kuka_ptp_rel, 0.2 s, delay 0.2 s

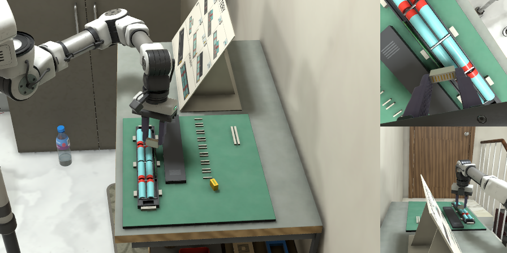R joints -25 91 75 123 75 94 36, 535 -257 71, -11 -12 -99, -70 72 -1, 35. Torso joints 592. Camera 55 -1405 1115, 36 69 -63, 90 -44 2

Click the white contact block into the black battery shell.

PTP_REL {A1 -6.96, A2 -1.21, A3 -0.16, A4 1.32, A5 -1.55, A6 0.32, A7 -2.98}
GRIP(26.9)
